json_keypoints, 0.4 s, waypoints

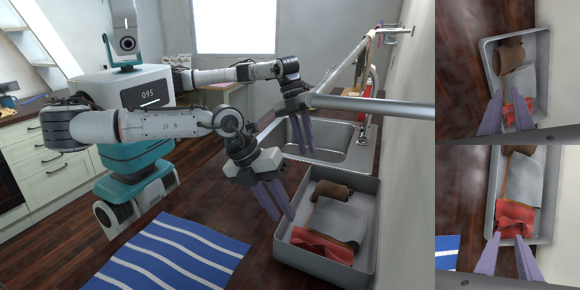R 678 -120 1036, 43 18 -88, 90 -2 44, 29. L 656 142 1078, 40 -26 -88, 91 3 41, 18. Base. Camera 823 -566 1444, -52 73 -44, 83 55 -6
{"right": {"points": [625.8, -141.5, 1141.7, 655.6, -119.1, 1025.0, 699.4, -120.0, 1046.2]}, "left": {"points": [608.3, 173.3, 1183.7, 673.8, 142.6, 1086.1, 639.0, 141.3, 1070.6]}, "base": [0.0, 0.0, 0.000]}

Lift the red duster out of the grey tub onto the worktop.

{"right": {"points": [636.2, -118.6, 1141.3, 668.1, -95.1, 1025.5, 708.5, -116.2, 1042.5]}, "left": {"points": [608.3, 173.7, 1183.7, 673.8, 142.9, 1086.1, 639.1, 141.7, 1070.6]}, "base": [-0.1, -0.1, 0.000]}
